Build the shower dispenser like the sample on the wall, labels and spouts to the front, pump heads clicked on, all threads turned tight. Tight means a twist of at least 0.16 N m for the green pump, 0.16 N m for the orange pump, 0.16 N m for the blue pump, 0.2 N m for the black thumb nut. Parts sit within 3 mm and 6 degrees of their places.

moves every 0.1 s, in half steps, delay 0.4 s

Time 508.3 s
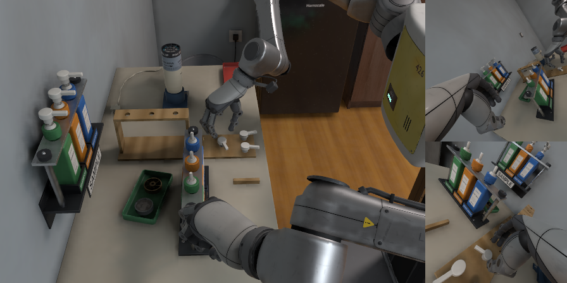C542 R506693482498600499407498463037t514524634i525577636m507578635r489544571e545609574 L498644354469591529565542437029t515472634i526427635m507426635r489457571e612595305

R502516502
R504534502498500500500
R502540502
R502534502
R502520502
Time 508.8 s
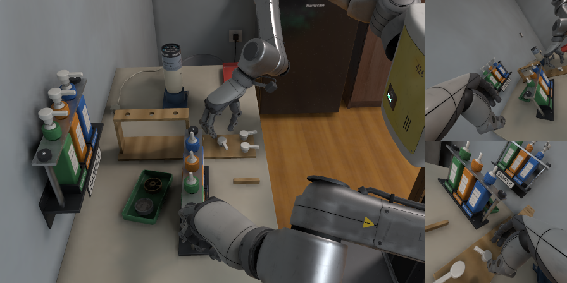C542 R505694482498600499407498463037t514524634i525577636m507578635r489544571e544610574 L498644354469591529565542437029t515472634i526427635m507426635r489457571e612595305

hold
hold
hold
Rt500503500i500496500m500496500
Rt501506501i500492500m500493500
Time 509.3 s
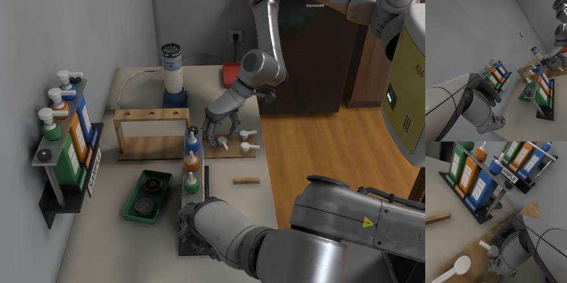C542 R505701482498600499407498463037t514524634i525577636m507578635r489544571e543616574 L498644354469591529565542437029t515472634i526427635m507426635r489457571e612595305

Rt501509501i500489500m500490500
Rt501509500i500494500m500495500
Rt501505500i500495500m500495500
Rt500506498i500496499m500497499
Rt501516495i499491497m499492497r500500498
Rt503526490i498487495m499488494r500500497
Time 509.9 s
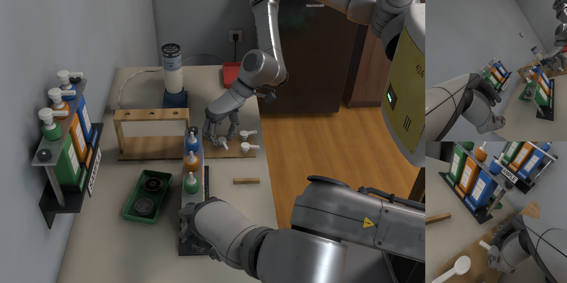C542 R505701482498600499407498464020t515532635i526568636m507569636r489544571e543616574 L498644354469591529565542437029t515472634i526427635m507426635r489457571e612595305

R502488500t502525491r500500497
R502466500t502526490i497486495m500488495r500500497e502470498
R502444498500496500500t502526490r500500497e506448498
R500432494500486500500t502526490m499488495r500500497
R496430486500474500500t502526490r500501497
